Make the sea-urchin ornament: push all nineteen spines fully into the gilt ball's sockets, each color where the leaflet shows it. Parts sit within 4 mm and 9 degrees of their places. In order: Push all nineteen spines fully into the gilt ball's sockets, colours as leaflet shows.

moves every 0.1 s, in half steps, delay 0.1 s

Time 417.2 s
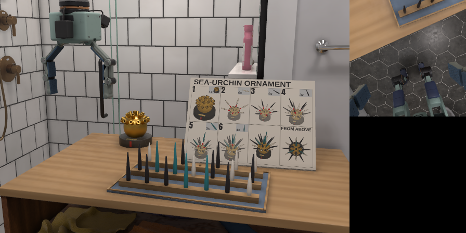C512 R446533459500600500592499461138e408441384

hold
B504499502
B515497507
B529495514
B542494521
B552492526
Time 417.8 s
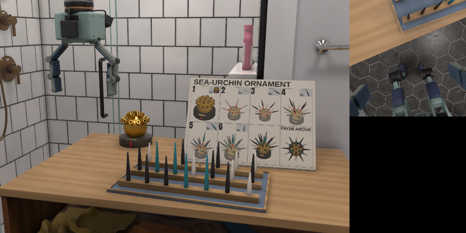C512 R449533470501600500594499465138e413441394

B558491529
B558491529
B556492528
B549493524
B539494519
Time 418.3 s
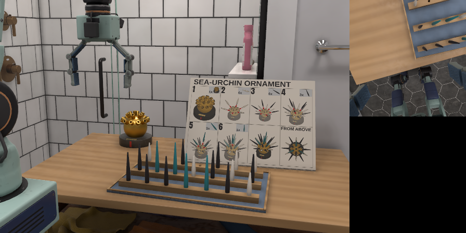C512 R452533502501600499597499475138e425441422

B525496513
B510498506
hold
hold
hold
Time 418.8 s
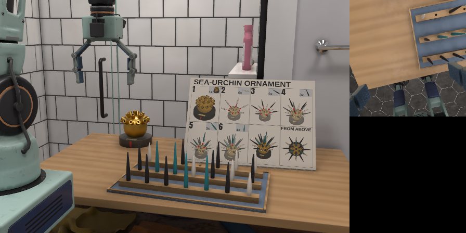C512 R453533508501600500597499477138e427441428

hold
hold
hold
R501500501
R515500508500506500500
R540500518501514501500
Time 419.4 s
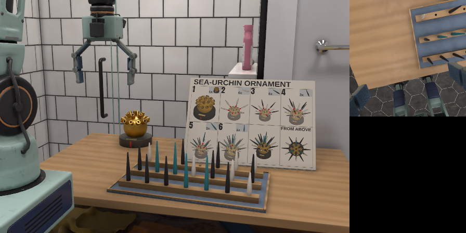C512 R454533509501600500597499476138e427441429

R572502526501522504500
R602506532501530504500
R631510532501538501500
R649516525501544501500
R661522511500546500500
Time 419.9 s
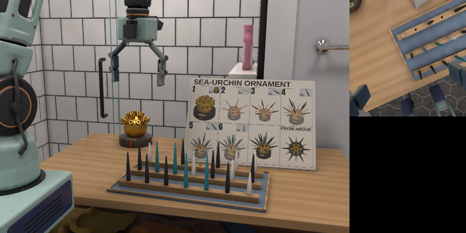C512 R483535517497600500585503448138e441447443

R663528499500544497500e581544543
R651530485502540496500
R632528476502536496500
R607526476499530496500
R575520481499520496500
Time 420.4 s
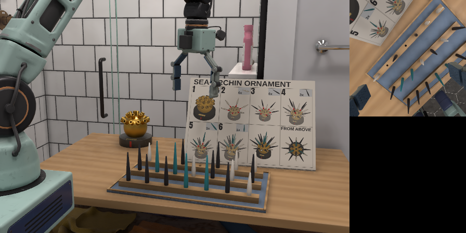C512 R518542514498600500563501423138e458457451

R537510491
R510502496500502497500
hold
R500500500
hold
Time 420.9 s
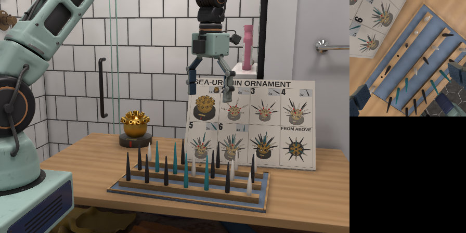C512 R525544512500600500558500419138e463461453

R503502500500500500460
R511512501500500500460
R524526500500500500460
R538538501500502500460
R548546503501502499460
R558556502501500499460
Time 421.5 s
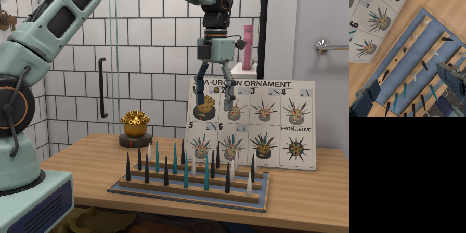C512 R532550513500600500558500418094e469466456

R559560500501500499460
R557556500500500500460
R545544502501500499469
R533532500
R521522500
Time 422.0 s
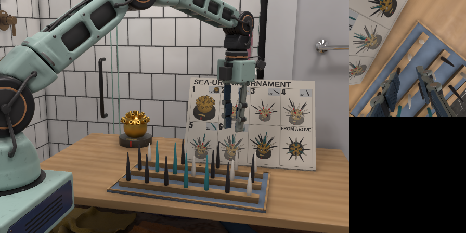C512 R546564513500600500558501418026e479479460

hold
R503502500499500499500
hold
hold
R500514500
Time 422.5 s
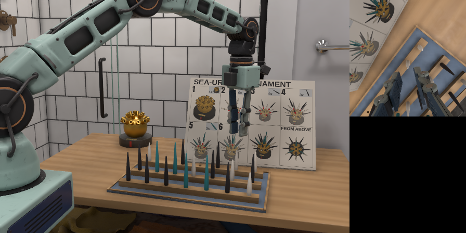C512 R548566513500600500558500418026e480480460

R499530499
R496550498
R496562498
R497568497499500499500
R500564500
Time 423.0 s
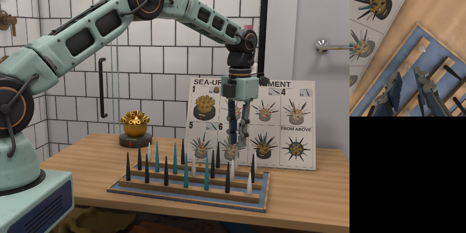C512 R547576513500600500558500418026e481482461

R500556500
R500544500500500500494
R499532499
R500522500
R500512500
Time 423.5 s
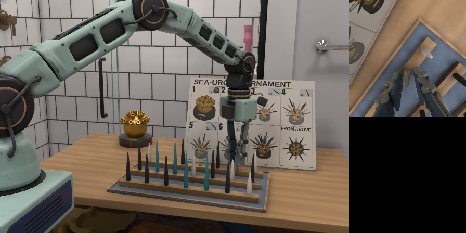C512 R547590513501600499558499418020e483488464

hold
hold
R500500500500500500480
R500500500
hold
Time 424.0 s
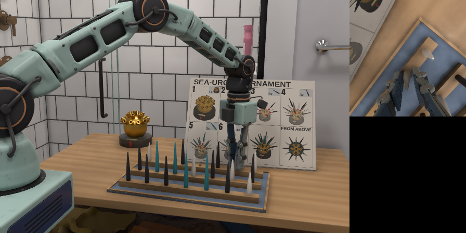C512 R547591513501600499558499418014e483488464

hold
hold
hold
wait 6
R500484497
R501464499
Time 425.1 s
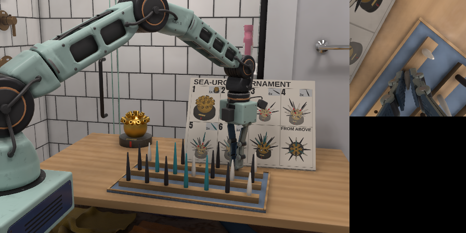C512 R547590513501600499558499418011e483487463

R500442500
R496424504
R479418522500498500500
R464414541502496496500
R447424558502490490500
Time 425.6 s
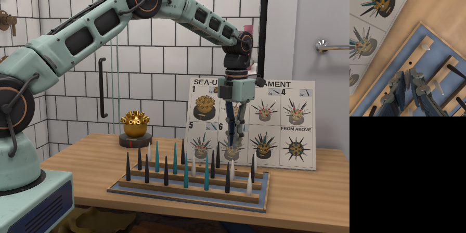C512 R543570517503600500559499419011e477478462

R435438569502482485500
R430454574504478480500
R424460577504474478500
R424466577503472473500
R422470581501472472500
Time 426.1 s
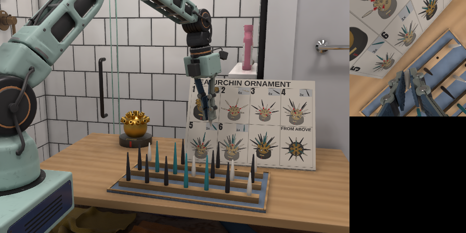C512 R524557536521598506573488433011e458466465

R422474581500474473500
R422478581500474473500
R419480581499474472500
R419482578497476473500e441502527
R417486578496476471500e440508529
